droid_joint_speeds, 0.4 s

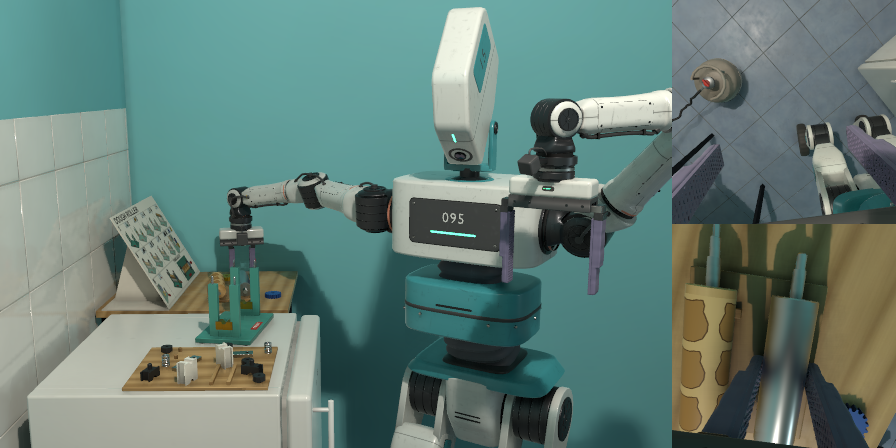R joints 85 122 -108 33 -70 80 43, -127 -810 34, 0 0 -100, -70 71 0, 43. L joints -12 137 35 111 -42 87 -140, 353 263 299, 0 0 -100, 0 -100 0, 128. Torso joints 356. Base. Camera 1494 613 607, -82 -55 -18, -55 83 -1

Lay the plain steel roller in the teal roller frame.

[-0.20, 0.05, 0.17, 0.07, 0.04, 0.07, 0.03, 0.74, 0.00, -0.01, -0.01, 0.00, -0.01, 0.00, -0.01, 0.00, 0.000, 0.000, 0.000, 0.000]
